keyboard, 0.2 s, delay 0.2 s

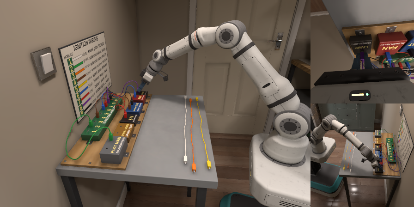R -106 442 1046, -56 82 8, -14 0 -99, 11. Base. Camera 1350, -2 46 89, 100 4 0

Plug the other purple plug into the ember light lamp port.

> f8 x10
